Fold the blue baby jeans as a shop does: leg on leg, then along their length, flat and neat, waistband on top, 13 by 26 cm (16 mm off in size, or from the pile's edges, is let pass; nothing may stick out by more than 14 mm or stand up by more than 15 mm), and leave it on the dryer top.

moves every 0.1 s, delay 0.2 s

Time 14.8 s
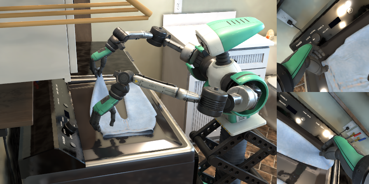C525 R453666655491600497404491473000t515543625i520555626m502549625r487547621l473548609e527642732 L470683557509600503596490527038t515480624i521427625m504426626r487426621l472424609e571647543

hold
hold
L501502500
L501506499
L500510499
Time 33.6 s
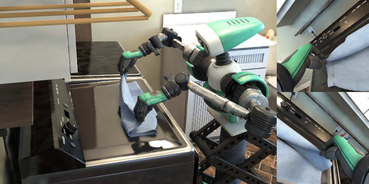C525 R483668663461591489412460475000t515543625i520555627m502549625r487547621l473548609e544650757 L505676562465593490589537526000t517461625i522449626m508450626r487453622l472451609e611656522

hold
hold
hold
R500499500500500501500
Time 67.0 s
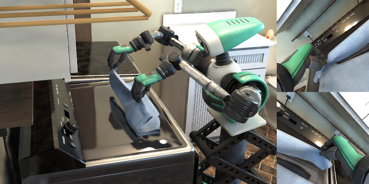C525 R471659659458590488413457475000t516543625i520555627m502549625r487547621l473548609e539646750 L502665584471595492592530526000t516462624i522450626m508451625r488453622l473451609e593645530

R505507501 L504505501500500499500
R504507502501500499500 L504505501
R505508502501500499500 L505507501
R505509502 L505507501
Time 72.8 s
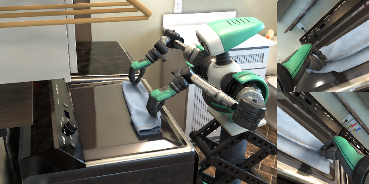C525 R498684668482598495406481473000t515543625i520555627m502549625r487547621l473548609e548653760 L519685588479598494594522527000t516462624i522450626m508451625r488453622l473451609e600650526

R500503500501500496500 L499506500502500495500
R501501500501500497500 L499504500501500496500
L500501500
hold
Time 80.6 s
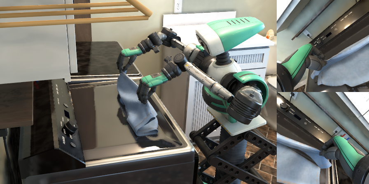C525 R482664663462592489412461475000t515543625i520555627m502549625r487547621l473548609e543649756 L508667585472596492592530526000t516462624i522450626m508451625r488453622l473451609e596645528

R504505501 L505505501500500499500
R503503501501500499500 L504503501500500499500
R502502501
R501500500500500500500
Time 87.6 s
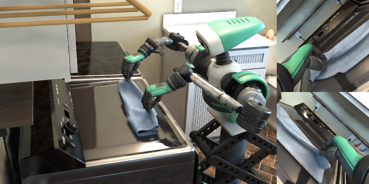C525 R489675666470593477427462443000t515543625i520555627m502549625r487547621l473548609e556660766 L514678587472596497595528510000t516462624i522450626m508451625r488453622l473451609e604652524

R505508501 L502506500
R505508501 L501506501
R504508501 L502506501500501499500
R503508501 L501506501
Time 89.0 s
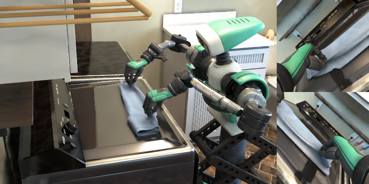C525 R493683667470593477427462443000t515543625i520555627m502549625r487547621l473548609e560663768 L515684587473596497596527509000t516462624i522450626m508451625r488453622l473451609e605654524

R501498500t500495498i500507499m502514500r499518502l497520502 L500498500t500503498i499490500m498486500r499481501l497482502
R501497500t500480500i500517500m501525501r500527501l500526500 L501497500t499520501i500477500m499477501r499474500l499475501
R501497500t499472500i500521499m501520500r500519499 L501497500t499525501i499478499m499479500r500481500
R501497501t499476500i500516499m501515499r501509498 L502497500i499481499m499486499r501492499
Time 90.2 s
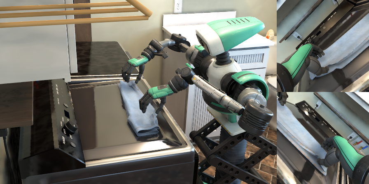C525 R494679667472593478425464445045t515517625i521577625m504577625r488577622l472579609e559661768 L516680587474597498596526506045t515484624i521423626m504423625r488423622l473421609e606653524

R501487506502504496500 L502486491500508498500
R501486507502504496500 L503485489500508497500
R502486509503504496500 L503485486500508497500
R501485511503504496500 L504485483499508497500
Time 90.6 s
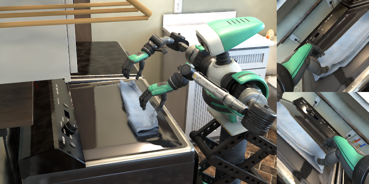C525 R494674669475595483421470447045t515517625i521577625m504577625r488577622l472579609e557659767 L517675585478598500597522496045t515483624i521424626m504423625r488423622l473421609e609653523

R501486513503504496500 L504486480499508497500
R502486514503504496500 L504486479499508497500e512500499
R502487515502504496500 L504486478500508497500e511500499
R502488515502503496500 L504486477500508497500e507500500
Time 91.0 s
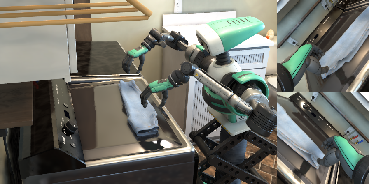C525 R495669674480597487416476451045t515517625i521577625m504577625r488577622l472579609e556657766 L519669578482598502597518485044t515483624i521424626m504423625r488423622l473421609e613654522

R501488515502503497500 L504488477500507497500e505501500
R501489515503503497500 L504489477499506497500e504500500
R501491514502503497500 L504490479499505498500
R501492512502502498500 L503492482500505498500
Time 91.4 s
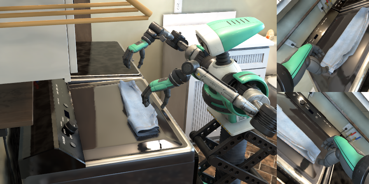C525 R496664680484598491413482454045t515517625i521577625m504577625r488577622l472579609e557657766 L521664569487599504596514474044t515483624i521424626m504423625r488423622l473421609e617654522

L502495489
R500498503
hold
hold
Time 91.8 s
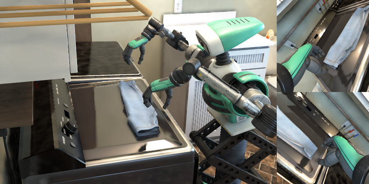C525 R496661685487599494411486456045t515517625i521577625m504577625r488577622l472579609e557656766 L522661562490599504594511468044t515483624i521424626m504423625r488423622l473421609e618655522

hold
L500500500
hold
R500501499 L500501500
hold
R500500500
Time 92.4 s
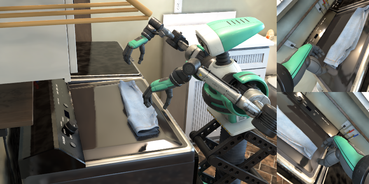C525 R496661685487599494411486456045t515517625i521577625m504577625r488577622l472579609e557656766 L522661562490599504594511468044t515483624i521424626m504423625r488423622l473421609e618655522

hold
hold
R497502494500501499500t500507500i500495500m500495501r500494500l500494500 L496502506499498499500t500495500i500507499m500505500r500506500l500506500
R494504489501502498500t500513500i500489500m500490501r500489500l500488500 L492504512499495498500t500489500i500512499m500510500r500511500l500512500
R491506484501502497500t500513500i500488500m500488500r500488500l500487500e485487489 L489507518500493497500t500489500i500513500m500511500r500512500l500512500
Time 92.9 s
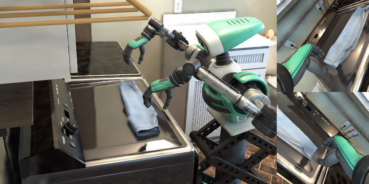C525 R496661685487599494411486456045t515517625i521577625m504577625r488577622l472579609e557656766 L522661562490599504594511468044t515483624i521424626m504423625r488423622l473421609e618655522

R490507483501503496500t500508500i500491500m500491500l500495500e485486489 L488508519500491497500t500490500i500509500m500511500r500511500
R490508481501503496500t501508498i500496499m500497499r500495500l500496500 L488509521500491497500t500497500m500504500r500505500l500505500
R490510481502503496500t500501500i500498500m500498500r500498500 L488510521500490496500t500497500m500504500r500503500
R490511481502503496500t500503499i500498500r500497500l500497500 L488512521500489496500t500497500
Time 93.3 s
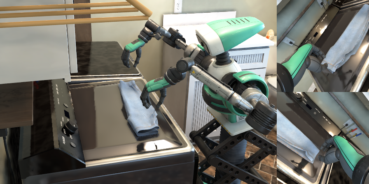C525 R493664678492600496409491460019t515530625i521564625m504565626r488565622l472567609e552652763 L517664569494600502597507478018t515471624i521438625m504436625r487437622l472434609e612652523

R490513482501503496500t501514495i499491497m500495498 L488514520499489496500t500497499i500502500m500501500l500501500
R492514484501503496500t500499500i500499500m500499500 L489515519499489496500t501488496i500508498m500503499
R493515486502504495500t501508498i500496499m500497499 L490516518500488495500t500499500i500501500m500501500
R494516487502504495500t499493503i500504502m500500501 L492517515500488495500t500493498i500502499m500502499
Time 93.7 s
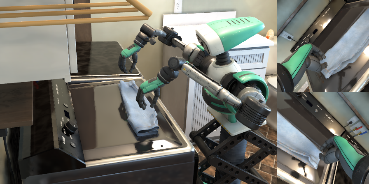C525 R489668670498600498407497463005t516540622i521558624m504562624r488561622l472564609e545648756 L513669577499600502600501493013t515467624i520440625m504438625r487438622l472436609e603649525

R495517488502503495500t500502500i500499500m500499500 L493517513500488496500t499505502i500496501m500499501e484492508
R497517491501503496500t501511496i500494498m500496499 L494517511500489496500
R498517493501503496500t500496501i500501500m500500501 L496516509500490496500
R499516495501503497500t499492502i500503501m500501501 L497516507499491496500
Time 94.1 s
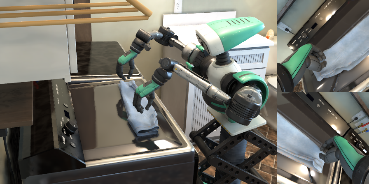C525 R487675665505600501405505468007t516538623i521559625m504561625r488561622l472564609e539647751 L509676583505600502599495510008t515464623i521441625m504439625r487438622l472437609e595646528

R499516496502503497500 L498516505499491497500
R500514498501502497500 L499514504500492497500
R501512499501502497500 L500512502500493497500
R501507500 L500507501
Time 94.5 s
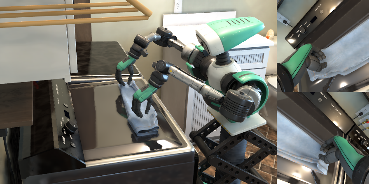C525 R486682663510599503405510472012t515533624i521560625m504561625r488561622l472564609e536647748 L508683586510599503597490523012t515467624i521440625m504439626r487438622l472437609e589645531

hold
hold
hold
hold
hold
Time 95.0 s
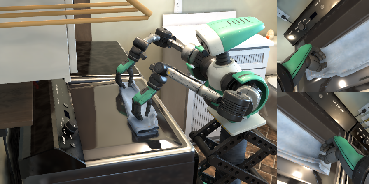C525 R487684663512599503404512473013t515533624i521560625m504561626r488561622l472564609e535648747 L508685586512599503595487527012t515467624i521440625m504439626r487438622l472437609e587645532

L501499501
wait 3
R500501500 L500501500
R500504500 L500504500
R501507500 L500507500
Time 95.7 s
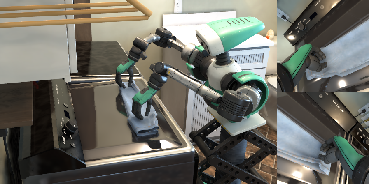C525 R487684663512599503404512473013t515533624i521560625m504561626r488561622l472564609e535648747 L508685586512599503595487527012t515467624i521440625m504439626r487438622l472437609e587645532

R501507500 L501507500
R501506500 L501506500
R501505500 L501505500
R501505500 Li501499500
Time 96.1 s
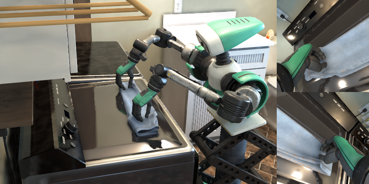C525 R487687663511599503404512473013t515533624i521560625m504561625r488561622l472564609e535649748 L508688586512599503595488527012t515467624i521440625m504439625r487438622l472437609e588646532

R501504500500499499500 L501504500500500500500
Ri500501501
Li500498501
Ri501502501
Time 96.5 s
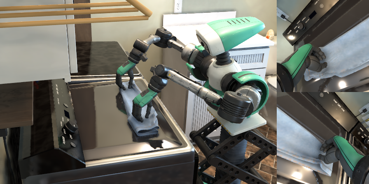C525 R487687663511599503405512473012t515533624i521560625m504560625r488561622l472564609e535649748 L509688586511599503596489527012t515467624i521440625m504440625r488438622l472437609e588646531

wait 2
Rt500495500i500509501m499508501r500506500l500505500 L501503500t500506500i501490501m500492500r500494500l500494500
R503503501t500489500i500517500m499515500r500509500l500510500 L502503501t500512500i501483501m500485500r500490500l500489500
R504503501500500500500t500484500i500525499m499520500r500515500l500515500 L503503501500500500500t500516500i501475500m501480500r500485500l499485500
R503503501t500482500i500530498m500525499r500518500l500517500 L503503500t500518500i500469499m501475500r500482500l500486500
R502503501t500481500i500532497m500529498r500514500l501515500 L503503500t500518500i500468497m501472498l500484500
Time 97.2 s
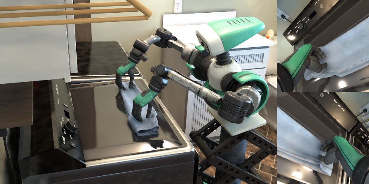C525 R487687663511599503405512472021t515528624i521564625m504565624r488566622l472568609e536649748 L509688586511599503596489527022t515472624i521436625m504434624r487433622l472431609e588647531

R502504501500500500500t500487500i500526497m501525498r500512500 L502504500t500514500i500474496m500477498r500489500
R502504501m501516499 L502504500500500500500t500507500i500483497m500485498l501494499
R503503501t500498500i501507499m501507500r500505500l500502499 L502503500t500502500i500493499m500494500r500496500
R503503501i501500501m500501502 L503503501i500500501m500500502
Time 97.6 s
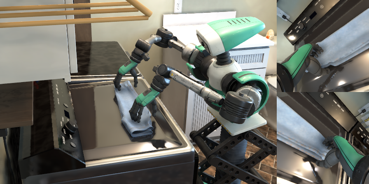C525 R489687664509600502404510473075t515507624i520598623m504597622r488585622l472588609e537649749 L511688587510600503596490527075t515493624i521402623m505403623r487415622l472411609e589647531

R503503501500500499500i501496502m500497502 L503502501500500499500t500499500i499505502m499503503
R503503501i500492503m500494503l500499501 L504503501i499508502m499506503
R504504501500500499500i500490502m500491503 L504504501500500499500i500510502m499509502
R504504501i500490502m500490503r500499500l500499501 L504504501i500511502m500510502
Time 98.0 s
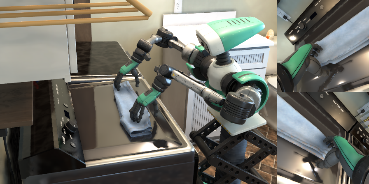C525 R490687664508600502404509473083t515505624i521603623m504602623r488590622l472590608e537650750 L511688587508600503596492527082t515495624i521397623m505398623r487411622l473412609e590647530

R504504501i500490501m500490502l500501500 L504504501i500510501m500510501
R504504501i500492501m500491501 L504503501i500509501m500509501
R505504501i500494501m500492501 L504504501i500507501m500508501
R505503501i500496501m500494501 L504503501i501505501
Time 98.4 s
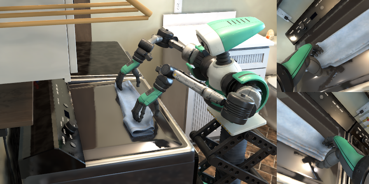C525 R491686665507600502404507473073t515505624i521592625m504593625r488590622l472589609e538650751 L513688588507600502596493527072t515495624i521408625m504407625r487411622l473412609e590647530

R504503502i500497500 L505503501
R504503502 L505504501
R504503501 L504503501m500501500
Ri500501500m500499500
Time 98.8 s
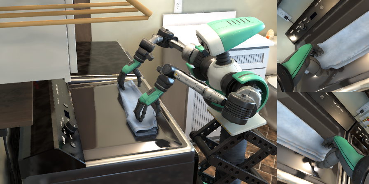C525 R492686665508600502404508473066t515505624i521586626m504586626r488589622l472590609e539650752 L514687588507600502596492527065t515495624i521414626m504414626r487411622l473411609e591647530

R502504500m500501500 L502504500i501500500m500499500
Ri500502500
Ri500502500m500501500 Li500499500
Ri500502500m500501500 Lm500499500
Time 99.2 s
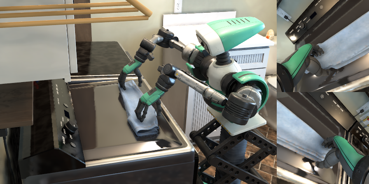C525 R493686665508600502404508473066t515505624i521586626m504586626r488589622l472590609e539650752 L515687588507600502596492527065t515494624i521414626m504414625r487411622l473411609e592647529

Ri500502500m500501500
Lm500499500
Ri500502500m500501501 Li500499500
R500503498m500502501 L501504497m500498501
R501504495i501503500 L501504495
R502504492 L502504492
R502504491 L502504490m499499500
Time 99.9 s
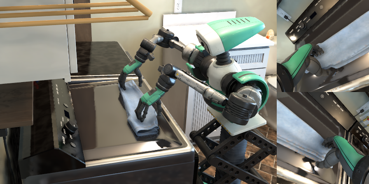C525 R494686665508600502404508473067t515505624i521587625m504587625r488589622l472590609e539650752 L515687588507600502596492527067t515494624i521412626m504412625r487411622l473411609e592647529

R503504490 L502504489
R503504489 L503504489
R503504489m501501500 L503504489
R503504488 L503504488m499499501
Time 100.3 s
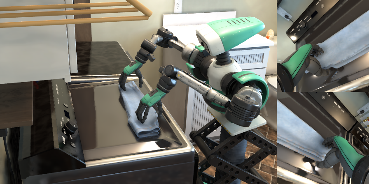C525 R494686662508600502404508473069t515505624i521589625m504589625r488589622l472590609e537649750 L516687585507600502596492527067t515494624i521412625m504412625r487411622l473411609e594648528

R504504487 L503504487
R504504487m501500501 L503504486
R504504486i500500499 L504504486
R503504486m500499501 L504504486m499498500
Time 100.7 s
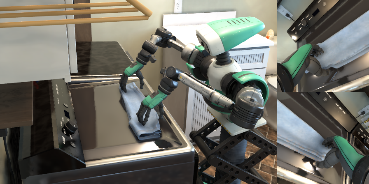C525 R496686658508600502404508473069t515505624i521589625m504589625r488589622l472590609e535648746 L517687581507600502596492527067t515494624i521412625m504412625r487411622l473411609e598650526

R504504486 L504504486
R504504486 L503504485
R504504485i500500501 L504504484
R504504484 L504504484
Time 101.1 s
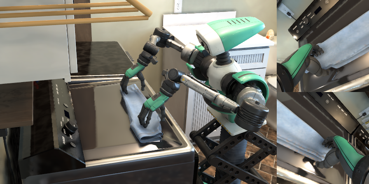C525 R497686653508600502404508473068t515505624i521588625m504588625r488589622l472590609e532646742 L519687576507600502596492527068t515494624i521411625m504411625r487411622l473411609e602652525

R504504484 L504504484
R504504485 L504504484m499499501
R504504485 L504504484
R504504485m501501501 L504504484
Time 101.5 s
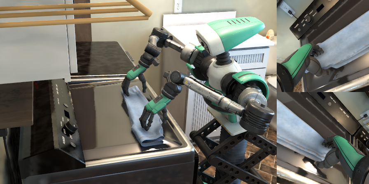C525 R499686647508600502404508473068t515505624i521588625m504588625r488589622l472590609e529645738 L521687570507600502596492527068t515494624i521411625m504411625r487411622l473411609e607653523

R504504484 L503504484
R504504485i500501500 L504504484i500501499
R504504485 L504505484
R504504485 L504504485m500500501
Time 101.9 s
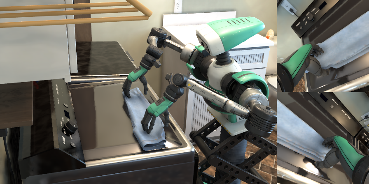C525 R500686641508600502404508473068t515505624i521588625m504588625r488589622l472590609e527644733 L522687564507600502596492527068t515494624i521411625m504411625r487411622l473411609e612655522

R504504485i501501500 L503504485i500501500
R504504486 L503504485i500501501
R504504486 L504504485m499498500
R503504487 L504504486i500500501
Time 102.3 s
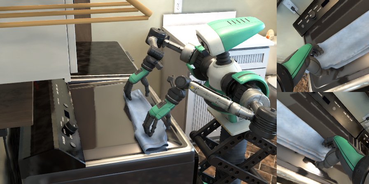C525 R502686636508600502404508473068t515505624i521588625m504588625r488589622l472590609e525642727 L524688559508600502596492527067t515494624i521412624m504412626r487411622l473411609e616657522

R503504487i500501500 L503504487
R503504487m500501500 L503504487
R503504488 L503504487
R503504489 L503504488
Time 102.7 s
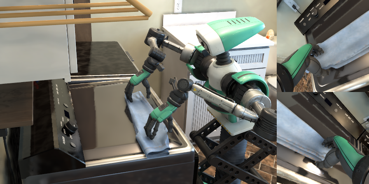C525 R503686631508600502404508473068t515505624i521588625m504588625r488589622l472590609e524642723 L525688554508600502596492527067t515494624i521412626m504412625r487411622l473411609e619658522

R503504489 L502504489
R502503490 L502504490
R502504491 L502504491
R502504492 L502504492
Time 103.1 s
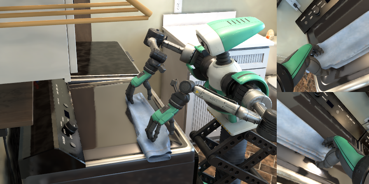C525 R505686626508600502404508473068t515505624i521589625m504589625r488589622l472590609e522641717 L526688549508600502596492527068t515494624i521412626m504411625r487411622l473411609e622660522

hold
L501504497
hold
hold
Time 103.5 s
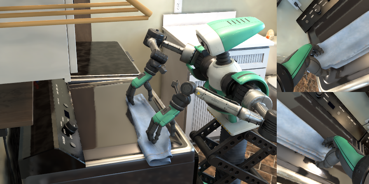C525 R505686624508600502404508473068t515505624i521589625m504589625r488589622l472590609e522641716 L527688547508600502596492527068t515494624i521412626m504411625r487411622l473411609e623660522

hold
R500498499 L500500498500501500500
R500493500501500499500 L500496498500503500500m501500500
R500487502m501500501 L500491498500504501500i500500499
R500483505500500500500 L501488499500505502500
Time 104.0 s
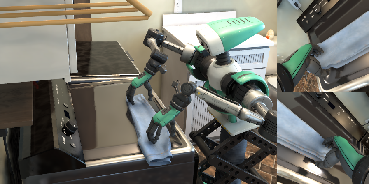C525 R505685624508600502404508473069t515505624i521589625m504589625r488589622l472590609e522640716 L527687547507600502596493526068t515494624i521412626m503411625r487411622l473411609e624660522

R500480509i500499500m500499500 L501486499500506503500
R500479511500500501500 L501486499500506503500i500500501
R499479515500500501500 L500485498500507503500i500500501
R499479518 L500486497500507503500
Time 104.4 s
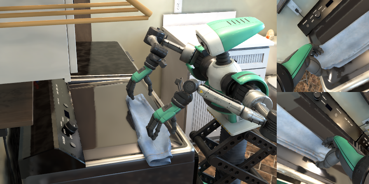C525 R505679626508600502404508473068t515505624i521589625m505589626r488589622l472590609e523638717 L527683546504600502598495519068t515494624i521412625m505411625r487411622l473411609e625660522

R499479523500500501500 L500486496501507504500
R500479527 L500486495501507504500
R500478532500500501500 L500487494500508504500
R500479536500500501500 L500488494500508504500
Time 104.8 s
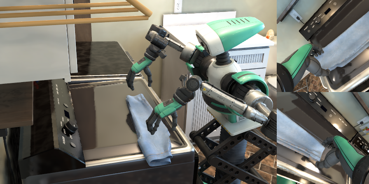C525 R505670634506600502404507473068t515505624i521588625m504588626r488589622l472590609e526637723 L527677545500600502600500509068t515494624i521412626m505411625r487411622l473411609e626660522

R499480540 L500489493500508504500
R499480543500500501500e519505534 L500489492500508504500
R500481547e523506536 L500491492500508504500
R501483549500500501500 L500492492500508504500
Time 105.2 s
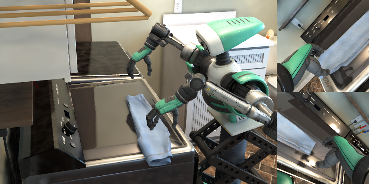C525 R504661651505600501404505473068t515505624i521588625m504588626r488589622l472590609e533638739 L527672541494600502600506496068t515494624i521412626m505411625r487411622l473411609e628660522

R502485551 L500493491500508504500
R502486552500500501500 L500494491500508504500
R502488552 L500495491500507504500
R502490552501500501500 L501495491500507503500
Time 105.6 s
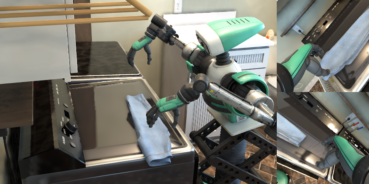C525 R505655669504600501404504473068t515505624i521588625m504588626r488589622l472590609e540642750 L526669538489599503598511486068t515494624i521412626m505411625r487411622l473411609e630661522

R503491551 L501496491500507503500
R503492549500500501500 L501498492500506503500
R503494546 L501499492500506503500
R504495543 L501499493501505503500
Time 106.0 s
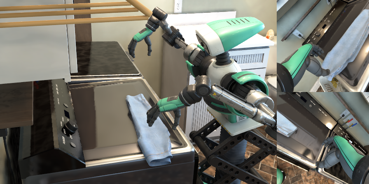C525 R506651690502600501404503473068t515505624i521588625m504588626r488589622l472590609e551650761 L527667535485599504596516476068t515494624i521412626m505411625r487411622l473411609e631661522

R503496539501500501500 L500499494501505502500
R503497533 L500499495500504502500
R502499520 L500500496
R501499508 L501500498
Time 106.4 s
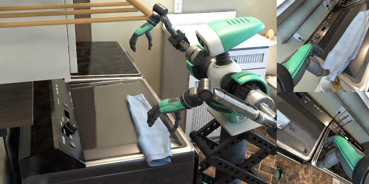C525 R507650707501600500404501472068t515505624i521588625m504588626r488589622l472590609e561657768 L527667532482598506593519470068t515494624i521412626m505411625r487411622l473411609e632662522

hold
hold
hold
B501504500
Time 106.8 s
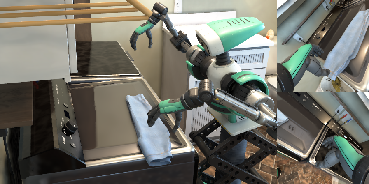C525 R507649711501600501404501473068t515505624i521588625m504588626r488589622l472590609e563659769 L527667532481598506593520469068t515494624i521412626m505411625r487411622l473411609e632662522

B505515500
L500500499 B510531500
B515544500
B516548500
